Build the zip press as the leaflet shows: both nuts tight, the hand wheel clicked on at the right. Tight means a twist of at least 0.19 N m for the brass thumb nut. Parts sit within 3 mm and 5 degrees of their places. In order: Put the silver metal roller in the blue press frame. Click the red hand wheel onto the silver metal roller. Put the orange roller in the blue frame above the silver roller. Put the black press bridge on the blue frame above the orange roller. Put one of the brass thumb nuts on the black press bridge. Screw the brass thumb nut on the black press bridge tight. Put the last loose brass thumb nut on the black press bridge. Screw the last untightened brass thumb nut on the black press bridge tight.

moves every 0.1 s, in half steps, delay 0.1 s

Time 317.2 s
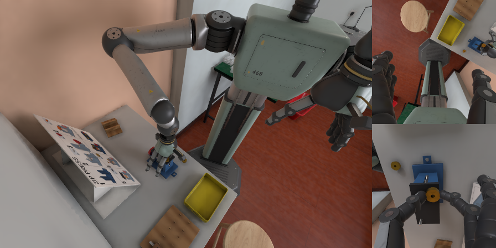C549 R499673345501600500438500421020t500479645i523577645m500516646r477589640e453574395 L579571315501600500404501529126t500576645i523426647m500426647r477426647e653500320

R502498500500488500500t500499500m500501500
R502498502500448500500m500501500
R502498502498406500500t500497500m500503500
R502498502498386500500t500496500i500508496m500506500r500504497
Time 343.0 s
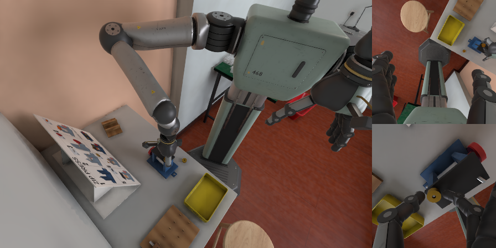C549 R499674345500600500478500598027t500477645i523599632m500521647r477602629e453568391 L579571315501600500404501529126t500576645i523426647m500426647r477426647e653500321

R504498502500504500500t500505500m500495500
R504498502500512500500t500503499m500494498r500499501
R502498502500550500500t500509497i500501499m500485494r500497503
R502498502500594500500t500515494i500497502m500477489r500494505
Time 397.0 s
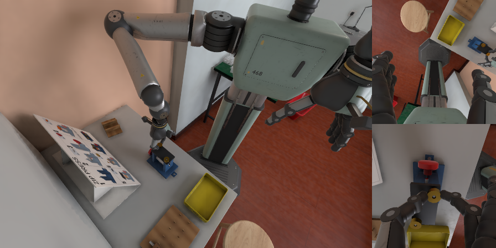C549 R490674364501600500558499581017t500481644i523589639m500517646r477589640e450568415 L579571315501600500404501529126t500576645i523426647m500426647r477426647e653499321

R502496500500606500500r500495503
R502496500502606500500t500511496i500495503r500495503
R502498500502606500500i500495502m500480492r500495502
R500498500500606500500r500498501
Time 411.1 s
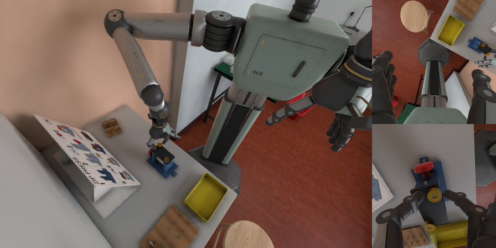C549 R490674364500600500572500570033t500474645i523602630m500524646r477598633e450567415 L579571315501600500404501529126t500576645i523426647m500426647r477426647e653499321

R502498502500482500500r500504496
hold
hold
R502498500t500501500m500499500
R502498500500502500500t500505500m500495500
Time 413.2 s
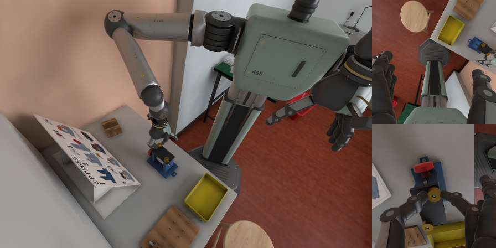C549 R490674364501600501575499566018t500482644i523579645m500517646r477582643e450568415 L579571315501600500404501529126t500576645i523426647m500426647r477426647e653499321

R502496502498504500500r500498501
R502496502500514500500r500497501
R500498504500526502500
R500498504500532502500
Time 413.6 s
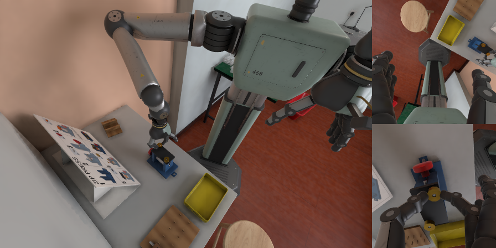C549 R490674363501600500579499561017t500482644i523578645m500517645r477579645e450568415 L579571315501600500404501528126t500576645i523426647m500426647r477426647e653499321

R500496504500532500500
R502496502500532500500t500521490i500499500m500467482r500499500
R502498500500530500500t500519491m500469484
R502498500500520500500t500522490m500466481
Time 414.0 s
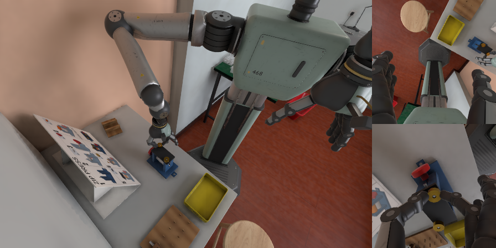C549 R490674364500600500592500540016t500482644i523577645m500517645r477577645e450568416 L579571315501600500404501529126t500576645i523426647m500426647r477426647e653499321

Rt500523489m500464480
Ri500501500r500501500
hold
R502498502500502500500m500465480
R502496502500514500500
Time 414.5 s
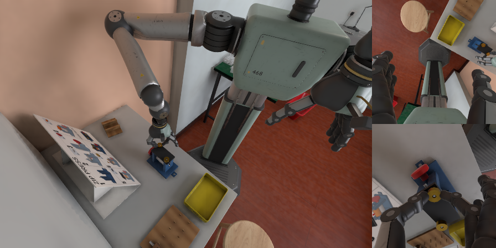C549 R490674364501600500594499535016t500482644i523578645m500517645r477578645e450568416 L579571315501600500404501529126t500576645i523426647m500426647r477426647e653499321

R502496500500528500500
R502498500500532502500
R502498502500530502500
R502498502500520500500
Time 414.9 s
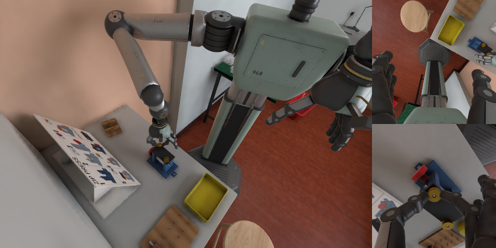C549 R490674364500600500598500517017t500482644i523578645m500517645r477578645e450568416 L579571315501600500404501529126t500576645i523426647m500426647r477426647e653499321

hold
hold
R502498500500512500500
R502498500500520500500e500496494
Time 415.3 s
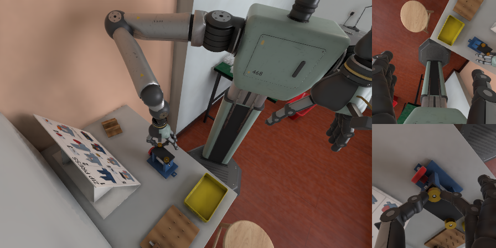C549 R490674364501600500599499511017t500482644i523578645m500517645r477578645e450568416 L579571315501600500404501529126t500576645i523426647m500426647r477426647e653499321

R502498500500516502500
hold
R502498502
hold
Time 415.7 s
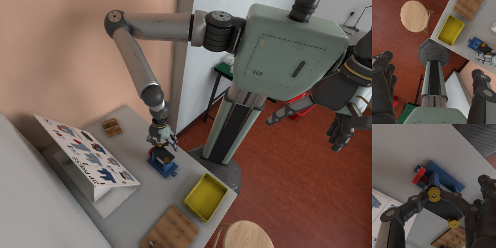C549 R490674364500600500600500503017t500482644i523578645m500517645r477578645e450568415 L579571315501600500404501529126t500576645i523426647m500426647r477426647e653499321

Rt500518492m500472486
R502498502498504500500t500506498m500490497
Rt500499500m500500501
Rm500501500
R502498502t500499500
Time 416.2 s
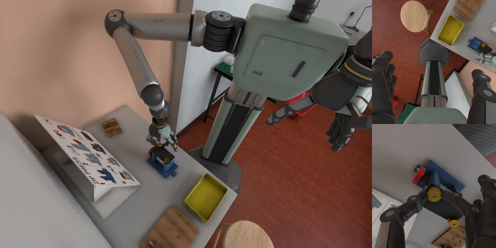C549 R490674364500600499600500502021t500481644i523578645m500519647r477578645e450568416 L579571315501600500404501529126t500576645i523426647m500426647r477426647e653499321

R502496502m500500499
R502490502t500497499m500501499
R494474508t500492500i500508496m500506500r500508496
R485458517t500488500i500514492m500512500r500516491
R462448534t500487501i500517490m500513501r500517490
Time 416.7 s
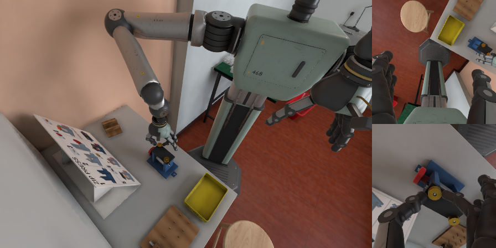C549 R489672364500600500600500502026t500478644i523579645m500521646r477579644e450567418 L579571315501600500404501529126t500576645i523426647m500426647r477426647e653499321

R441446554t500488501i500513491m500512500r500515490
R422456569i500511492m500507500r500510492
R414474575500498500500i500508494r500507494
R422490567i500506495e535500590
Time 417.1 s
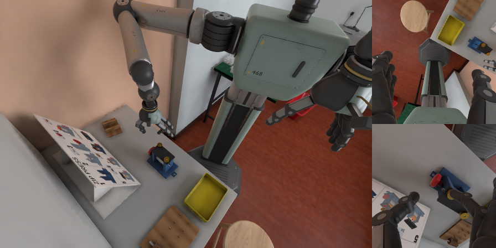C549 R477661375500600499600500502053t500465645i523596634m500535646r477598633e453563440 L579571315501600500404500529126t500576645i523426647m500426647r477426647e653499321

R439500552r500503498e528498560
R468502528t500499500
hold
R502498502
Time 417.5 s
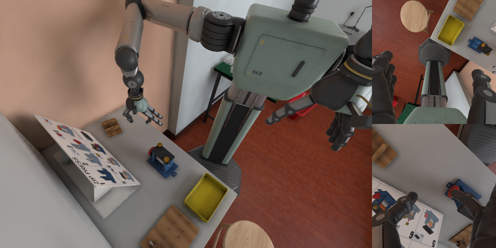C549 R463660386501600499600499502056t500463645i523599632m500536646r477603629e459562455 L579571315501600500404501528126t500576645i523426647m500426647r477426647e653499321

Ri500503498
hold
Ri500504496
Ri500502498
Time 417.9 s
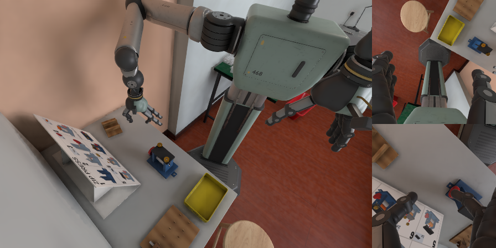C549 R463660386501600500600499502056t500462645i523600631m500536646r477603629e459562455 L579571315501600500404500529126t500576645i523426647m500426647r477426647e653499321

hold
hold
hold
hold
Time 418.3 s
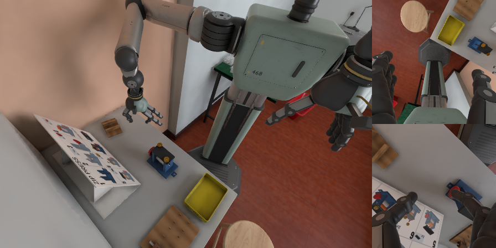C549 R463660386501600500600500502056t500462645i523602629m500536646r477603629e459562455 L579571315501600500404501529126t500576645i523426647m500426647r477426647e653499321

hold
hold
hold
hold
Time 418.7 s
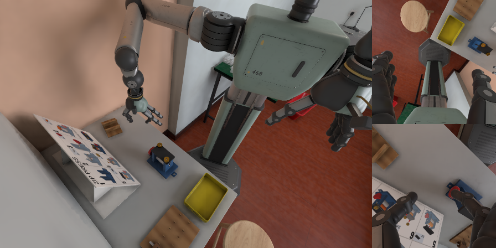C549 R463660386500600500600500502056t500462645i523602629m500536646r477603629e459562455 L579571315501600500404501529126t500576645i523426647m500426647r477426647e653499321

done
